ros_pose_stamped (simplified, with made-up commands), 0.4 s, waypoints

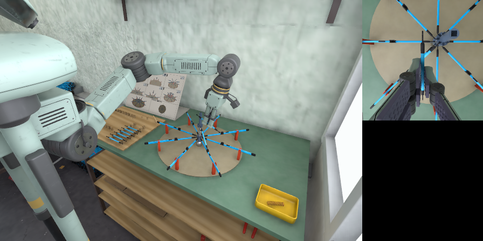R 645 -262 174, -1 23 -97, 100 0 -1, 3. Base. Camera 25 -530 562, 73 48 -50, 54 -84 -1
pose: {position: {x: 0.6445, y: -0.2621, z: 0.1738}, orientation: {x: -0.703, y: -0.702, z: -0.081, w: 0.086}}
gripper: {position: 0.0034}
base: {forward: 0.0000, left: 0.0000, turn_left: 0.000}

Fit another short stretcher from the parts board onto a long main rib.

pose: {position: {x: 0.6809, y: -0.2864, z: 0.1492}, orientation: {x: -0.702, y: -0.699, z: -0.099, w: 0.095}}
gripper: {position: 0.0000}
base: {forward: -0.0001, left: 0.0001, turn_left: 0.000}
